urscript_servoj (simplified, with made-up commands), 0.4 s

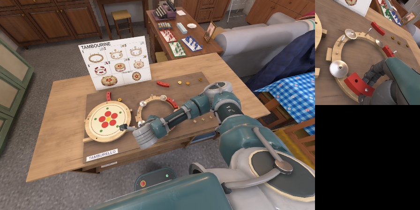R joints 59 31 -106 128 22 -109 130, 360 -55 68, 1 -1 -100, 86 -50 1, 18, tips 15 29 124, 23 62 125, 6 62 126, -10 43 56, -22 42 51. Torso joints 772. Base. Camera 120 -22 680, 52 -14 -84, -27 -96 0
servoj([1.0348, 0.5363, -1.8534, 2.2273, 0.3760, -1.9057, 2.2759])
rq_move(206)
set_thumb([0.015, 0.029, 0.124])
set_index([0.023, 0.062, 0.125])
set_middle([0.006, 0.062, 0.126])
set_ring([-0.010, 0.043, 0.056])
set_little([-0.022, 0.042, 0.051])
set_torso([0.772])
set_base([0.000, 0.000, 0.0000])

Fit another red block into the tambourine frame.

servoj([1.0019, 0.5330, -1.8787, 2.1758, 0.3309, -1.8618, 2.2800])
rq_move(245)
set_thumb([0.016, 0.051, 0.117])
set_index([0.022, 0.052, 0.122])
set_middle([0.006, 0.050, 0.121])
set_ring([-0.011, 0.043, 0.055])
set_little([-0.021, 0.042, 0.051])
set_base([0.000, 0.000, 0.0001])
